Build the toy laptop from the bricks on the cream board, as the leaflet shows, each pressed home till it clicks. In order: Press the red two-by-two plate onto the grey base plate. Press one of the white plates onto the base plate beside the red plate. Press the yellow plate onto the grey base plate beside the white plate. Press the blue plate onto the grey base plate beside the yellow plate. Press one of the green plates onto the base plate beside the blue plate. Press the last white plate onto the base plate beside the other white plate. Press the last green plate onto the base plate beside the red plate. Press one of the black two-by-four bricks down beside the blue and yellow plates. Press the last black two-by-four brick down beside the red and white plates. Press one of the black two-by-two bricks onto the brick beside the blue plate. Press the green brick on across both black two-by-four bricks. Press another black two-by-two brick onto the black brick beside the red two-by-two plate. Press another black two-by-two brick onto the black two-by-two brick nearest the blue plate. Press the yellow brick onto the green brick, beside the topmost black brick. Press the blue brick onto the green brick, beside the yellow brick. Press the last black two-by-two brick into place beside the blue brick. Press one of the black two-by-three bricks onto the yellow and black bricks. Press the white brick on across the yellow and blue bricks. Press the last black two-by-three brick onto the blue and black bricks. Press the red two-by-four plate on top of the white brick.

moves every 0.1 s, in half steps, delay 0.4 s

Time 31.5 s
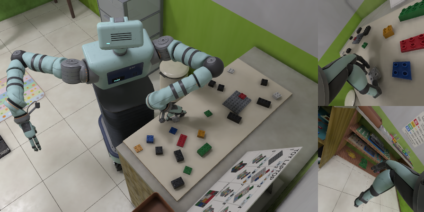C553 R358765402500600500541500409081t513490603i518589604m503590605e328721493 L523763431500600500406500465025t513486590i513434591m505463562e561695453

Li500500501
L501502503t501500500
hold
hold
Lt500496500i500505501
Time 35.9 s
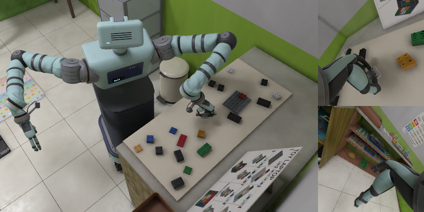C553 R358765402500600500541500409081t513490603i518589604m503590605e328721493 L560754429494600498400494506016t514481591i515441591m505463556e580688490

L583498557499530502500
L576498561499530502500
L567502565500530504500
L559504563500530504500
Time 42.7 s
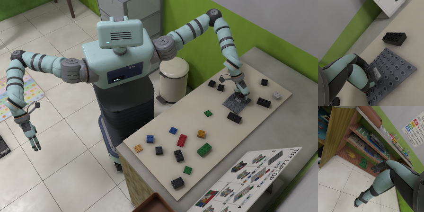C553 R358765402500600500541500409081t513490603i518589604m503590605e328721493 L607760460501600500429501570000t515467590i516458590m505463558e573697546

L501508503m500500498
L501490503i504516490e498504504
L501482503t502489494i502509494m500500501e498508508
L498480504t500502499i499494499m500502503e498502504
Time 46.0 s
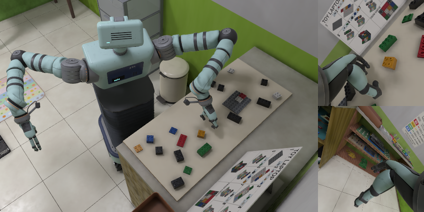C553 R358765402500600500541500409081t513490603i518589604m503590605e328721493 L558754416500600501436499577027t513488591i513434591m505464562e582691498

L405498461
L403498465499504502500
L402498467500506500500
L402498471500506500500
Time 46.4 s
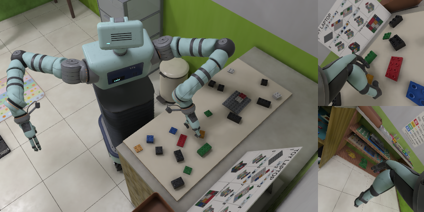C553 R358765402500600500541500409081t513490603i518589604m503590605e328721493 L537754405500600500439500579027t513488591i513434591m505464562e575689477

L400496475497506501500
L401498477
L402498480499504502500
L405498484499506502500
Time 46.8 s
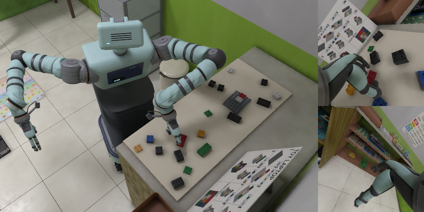C553 R358765402500600500541500409081t513490603i518589604m503590605e328721493 L516755397501600501441499581027t513488591i513434591m505464562e563688459

L413502488499506502500
L429504492
L452508497499504502500
L471512498
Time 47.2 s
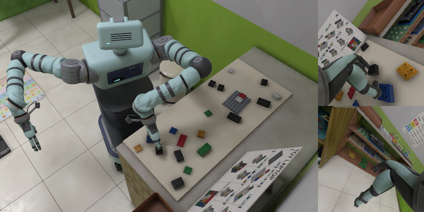C553 R358765402500600500541500409081t513490603i518589604m503590605e328721493 L494755392500600501444499583027t513488591i513434591m505464562e546688445

L488508501
hold
L501498503
hold
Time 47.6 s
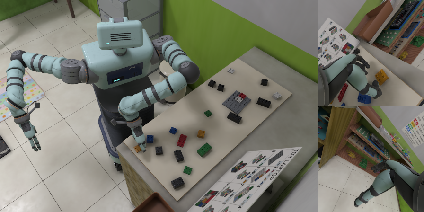C553 R358765402500600500541500409081t513490603i518589604m503590605e328721493 L480757390500600501447499585027t513488591i513434591m505464562e533689439

Lt500499500
L501504503i500501500
L501510503
L501514503
L501516503
L499516502
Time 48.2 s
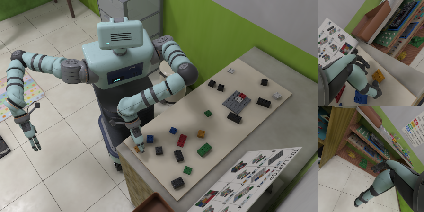C553 R358765402500600500541500409081t513490603i518589604m503590605e328721493 L478758389500600501447499585027t513488591i513434591m505464562e531690438

L499514502
L501508503
L501504503
L501502503
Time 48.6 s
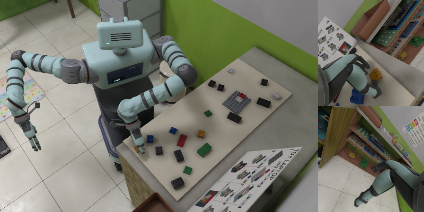C553 R358765402500600500541500409081t513490603i518589604m503590605e328721493 L478761389500600501447499585026t513487591i513434591m505464562e531692438

L501502503
Lt500498500i500502501
Lt501496500i501505501
hold
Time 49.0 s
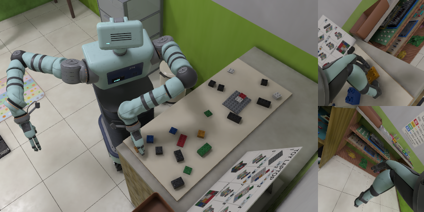C553 R358765402500600500541500409081t513490603i518589604m503590605e328721493 L478764389500600501447499585026t513487591i513434591m505464562e531694437

Lt501497500i501505501
Li500505501
Lt500498500
Lt500498500i500505501
Lt499501500i500501500
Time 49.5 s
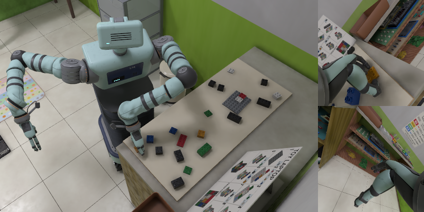C553 R358765402500600500541500409081t513490603i518589604m503590605e328721493 L478764389500600500447500585021t513484591i514437591m505464562e531694437

Lt500500499i500502499m500500498
Lm500500497
Lt500497499i500503500
Lm500500497
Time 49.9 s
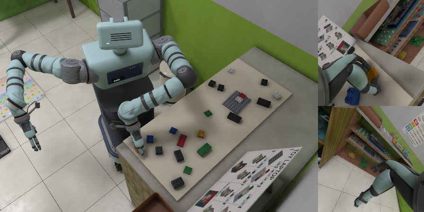C553 R358765402500600500541500409081t513490603i518589604m503590605e328721493 L478764389500600500447500585018t514482591i514441591m505464562e531694437

hold
Lm500500498
L503496504
L503490504
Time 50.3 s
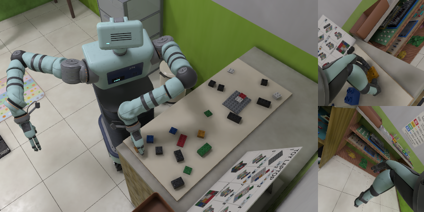C553 R358765402500600500541500409081t513490603i518589604m503590605e328721493 L478764389500600500447499585018t514483590i514441590m505464560e531694437

L501484503
L501480503e502500501
L501478503
L501478503
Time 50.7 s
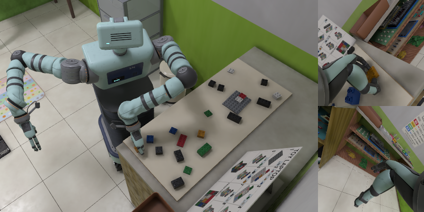C553 R358765402500600500541500409081t513490603i518589604m503590605e328721493 L478764389500600501447499585017t514481590i514441591m505464557e531694437

L502480501
L502480501
hold
L501494503
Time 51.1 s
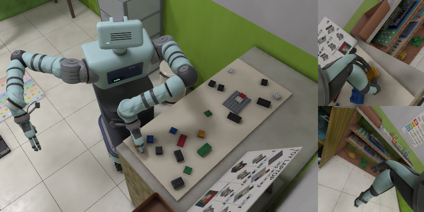C553 R358765402500600500541500409081t513490603i518589604m503590605e328721493 L478760390500600501447499585016t514481590i514441592m505464557e532693438

hold
hold
hold
hold
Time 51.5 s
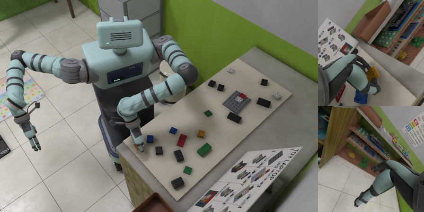C553 R358765402500600500541500409081t513490603i518589604m503590605e328721493 L478758389500600501447499585016t514481590i514441592m505464557e532691438

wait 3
L517488507
L536482510
L561484514500498500500
L585488520500494500500
L599492523
L603496527503496499500
L605496533503494499500
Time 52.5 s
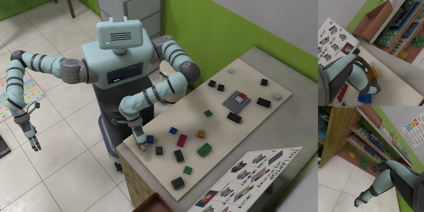C553 R358765402500600500541500409081t513490603i518589604m503590605e328721493 L482756390500600500447499585016t514481590i514441592m505464557e535689440

L604496534502494501500e577506563
L602496538502494501500e575508569
L601496540501494498500t501499500i501504498m500499499
L600496542501494498500
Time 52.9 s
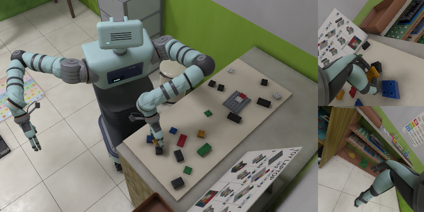C553 R358765402500600500541500409081t513490603i518589604m503590605e328721493 L502755395499600501444499583016t514481590i514441592m505464557e552687449

L598496545502494501500
L598498550
L597496551501496498500
L596496553501494498500
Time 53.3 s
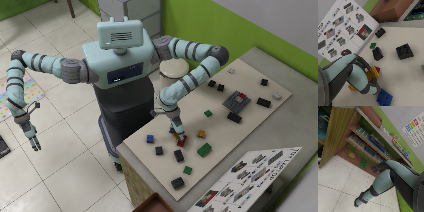C553 R358765402500600500541500409081t513490603i518589604m503590605e328721493 L525754403499600501441498580017t514481590i514441591m505463557e568688465

L593498556502494501500
L591498559502494501500
L590496561502494501500
L589496563500494500500
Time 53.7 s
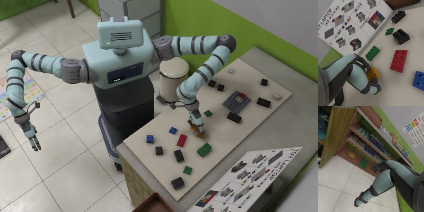C553 R358765402500600500541500409081t513490603i518589604m503590605e328721493 L546754413498600502438498578017t515482591i514442591m505463556e579689486

L585496565501494498500
L584496567503496499500
L583496569502496501500
L578498571500494500500
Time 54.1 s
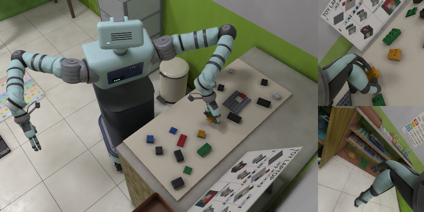C553 R358765402500600500541500409081t513490603i518589604m503590605e328721493 L567754425497600503435496576017t515482591i514442591m505463556e583692509

L571502567500494500500
L558510558502494501500
L545516547e489510530
L528520528501496498500
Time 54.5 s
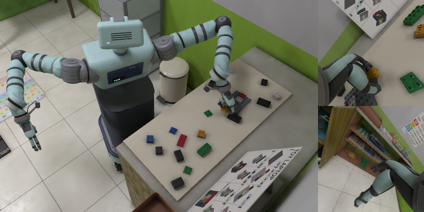C553 R358765402500600500541500409081t513490603i518589604m503590605e328721493 L585754440497600503432495573017t515482591i514442591m505463556e580694529

L510520512
L502512505
L499502502
hold
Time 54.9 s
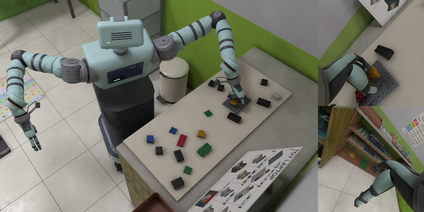C553 R358765402500600500541500409081t513490603i518589604m503590605e328721493 L599756453496600504430495571017t515482591i514442591m505463556e576696541

hold
Lt499499499i500503500
hold
L498496499
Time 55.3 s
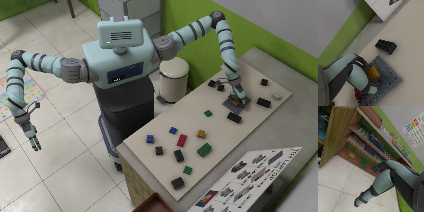C553 R358765402500600500541500409081t513490603i518589604m503590605e328721493 L600760454497600504429495570017t515482591i514442591m505463556e576696541

hold
hold
hold
L499498502500500509500
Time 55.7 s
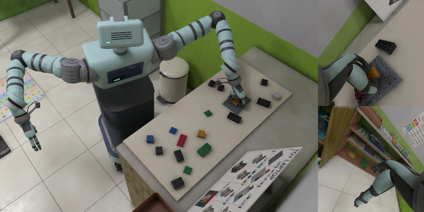C553 R358765402500600500541500409081t513490603i518589604m503590605e328721493 L600760454497600504429495570017t514482591i514442591m505463556e576696541

L501498503500498518500
L504498502499498520500
L504500502498500517500
L501502503499500511500
L499502502
